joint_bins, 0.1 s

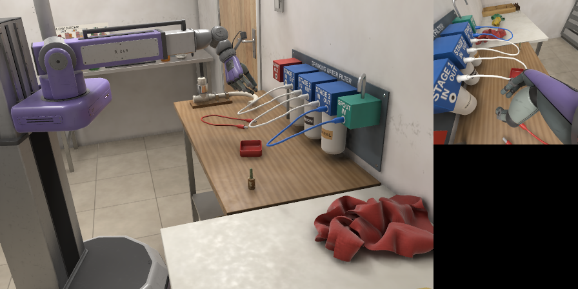R joints -26 89 90 -38 -78 145, 691 168 977, 64 14 -76, -11 -95 -28, 29, tips 15 26 122, 24 69 123, 7 70 122, -9 31 78, -18 32 70. Torso joints 660. Base. Camera 682 -1296 1415, -9 91 -41, 100 7 -6

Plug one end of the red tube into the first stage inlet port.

127 125 135 138 117 134 80 128 128 128 128 128 128 128 128 128 128 128 128 128 128 128 128 128 128 128
